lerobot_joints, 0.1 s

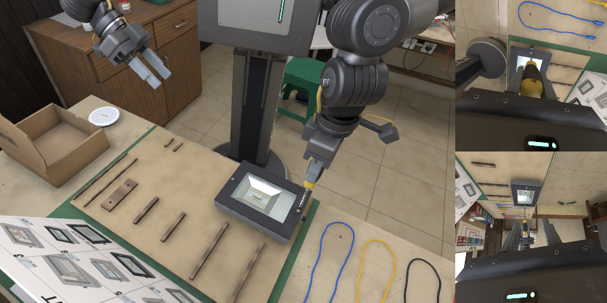R joints 97 53 -80 124 -54 19 78, 463 -138 307, 7 72 -70, -99 -4 -14, 44. L joints 116 28 -118 98 -72 20 51, 549 238 219, 0 0 -100, 96 -29 0, 32. Torso joints 715. Base. Camera 938 155 651, -65 -18 -74, -29 96 3
{"right_j1.pos": 96.6, "right_j2.pos": 52.8, "right_j3.pos": -79.5, "right_j4.pos": 123.7, "right_j5.pos": -53.8, "right_j6.pos": 18.6, "right_j7.pos": 77.5, "right_grip.pos": 40, "left_j1.pos": 115.6, "left_j2.pos": 27.7, "left_j3.pos": -117.5, "left_j4.pos": 97.9, "left_j5.pos": -72.0, "left_j6.pos": 20.0, "left_j7.pos": 51.2, "left_grip.pos": 29, "t1.pos": 715.3, "forward.pos": 0.0, "left.pos": 0.0, "turn_left.pos": 0.0}

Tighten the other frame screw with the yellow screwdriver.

{"right_j1.pos": 96.5, "right_j2.pos": 52.8, "right_j3.pos": -79.6, "right_j4.pos": 123.7, "right_j5.pos": -53.7, "right_j6.pos": 18.5, "right_j7.pos": 77.4, "right_grip.pos": 40, "left_j1.pos": 115.8, "left_j2.pos": 27.5, "left_j3.pos": -118.1, "left_j4.pos": 97.9, "left_j5.pos": -71.6, "left_j6.pos": 20.2, "left_j7.pos": 77.1, "left_grip.pos": 0, "t1.pos": 716.3, "forward.pos": 0.1, "left.pos": 0.0, "turn_left.pos": 0.0}
